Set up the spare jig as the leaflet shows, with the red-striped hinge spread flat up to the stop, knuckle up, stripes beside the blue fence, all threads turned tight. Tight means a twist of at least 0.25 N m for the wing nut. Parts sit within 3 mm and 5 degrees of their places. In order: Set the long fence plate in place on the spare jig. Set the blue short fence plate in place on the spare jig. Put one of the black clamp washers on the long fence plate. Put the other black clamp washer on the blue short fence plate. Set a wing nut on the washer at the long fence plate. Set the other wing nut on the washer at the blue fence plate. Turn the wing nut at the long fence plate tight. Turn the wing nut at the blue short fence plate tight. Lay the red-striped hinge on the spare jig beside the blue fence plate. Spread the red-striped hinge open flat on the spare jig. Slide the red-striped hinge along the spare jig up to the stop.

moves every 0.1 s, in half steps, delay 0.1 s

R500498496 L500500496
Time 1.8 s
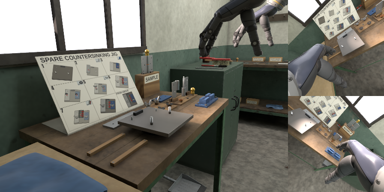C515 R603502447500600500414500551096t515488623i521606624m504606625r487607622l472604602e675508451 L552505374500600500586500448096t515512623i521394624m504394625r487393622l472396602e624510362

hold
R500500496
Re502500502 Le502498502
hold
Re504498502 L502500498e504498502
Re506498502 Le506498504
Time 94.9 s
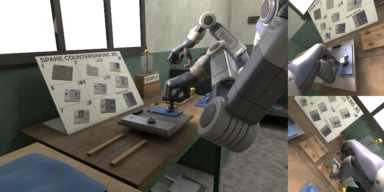C515 R541528484500600500404500527022t516521607i517573608m506544574r490540566l478539560e621532476 L522554423480598505596521481000t521456580i518456623m506457574r490460567l478461560e541540345

L466500527i499497501
L483498539
L504500545i498493502
L525498536i498493502
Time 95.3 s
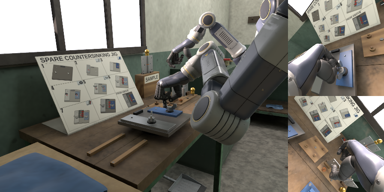C515 R541529484500600500404500527022t516521607i517573608m506544574r490540566l478539560e621532476 L517554429480598504596521482000t521457580i518456623m506457574r490460567l478461560e538538349

L540498521i499496501
L544498500i499495501
L542500481i499497501
L529500464
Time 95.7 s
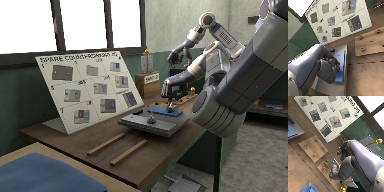C515 R541529485500600500404500527022t516521607i517573608m506544574r490540566l478539560e621532476 L524554432480598504596521482000t521456580i517450625m506457574r490460567l478461560e539536355

L514500455e505514468
L492500453i500501500
L473500460i500502499
L460500475
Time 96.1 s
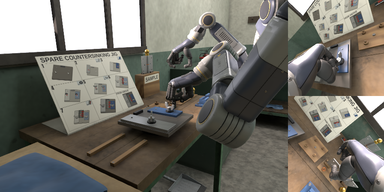C515 R541529485500600499404500527022t516521607i517573608m506544574r490540566l478539560e621532476 L526554424480598505596521481000t521456580i517452625m506457574r490460567l478461560e541540348

L454500494i499500500
L459500515i499498501
L467500531i499498501
L485500541i499495502
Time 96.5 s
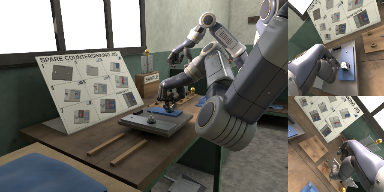C515 R541528484500600500404500527022t516521607i517573608m506544574r490540566l478539560e621532476 L518554425480598504596521482000t521456580i518457623m506457574r490460567l478461560e539540346

L506500543i498494502
L528498530i499495501
L541498515
L538498499
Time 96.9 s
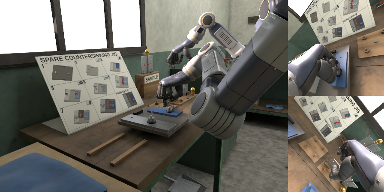C515 R541529485500600500404500527022t516521607i517573608m506544574r490540566l478539560e621532476 L520555432480598504596521482000t521456580i517449625m506457574r490460567l478461560e538537353

L529498490
L517498491i500501500e498498500
hold
hold
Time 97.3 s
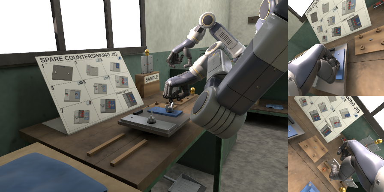C515 R541529484500600500404500527022t516521607i517573608m506544574r490540566l478539560e621532476 L525554432479598504596521482000t521456580i517448626m506457574r490460567l478461560e539537354

Li500503499
Li500504499
L504500494
L507500491
L509498487i501506498
L509498485i501507498
